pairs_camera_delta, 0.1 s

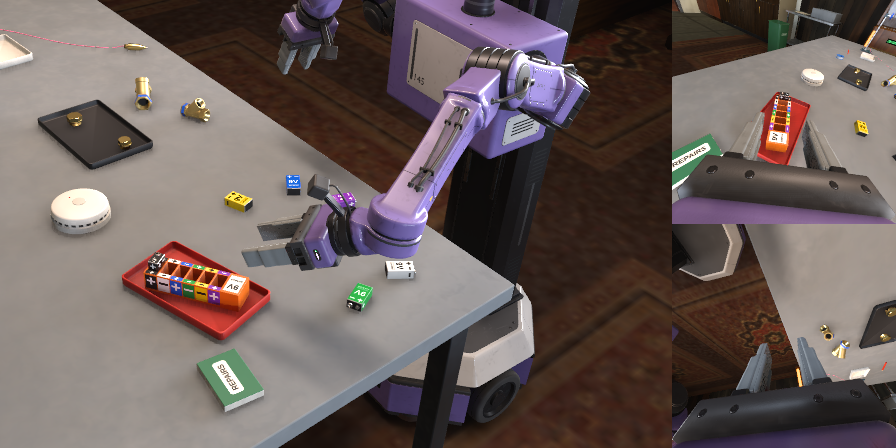R -81 -312 1543, -31 49 82, -82 30 -49, 38. L -110 29 1162, -91 13 40, 27 -56 78, 54. Camera 853, 6 -80 -60

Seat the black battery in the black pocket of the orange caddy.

done
